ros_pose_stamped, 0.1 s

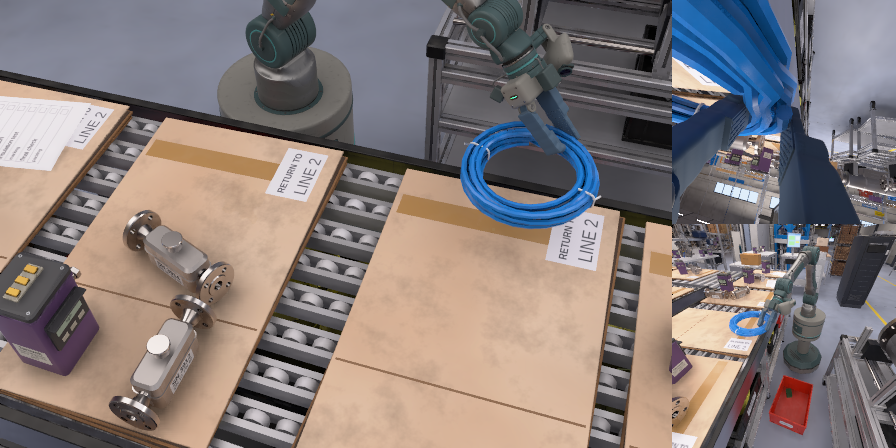R 688 309 1021, 64 30 -71, -42 91 0, 33. Camera 1456 -448 1975, -61 23 -76, 42 91 -6
pose: {position: {x: 0.6880, y: 0.3087, z: 1.0212}, orientation: {x: -0.197, y: 0.902, z: 0.084, w: 0.375}}
gripper: {position: 0.0334}

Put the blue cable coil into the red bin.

pose: {position: {x: 0.6557, y: 0.3545, z: 1.0196}, orientation: {x: -0.236, y: 0.894, z: 0.090, w: 0.369}}
gripper: {position: 0.0133}
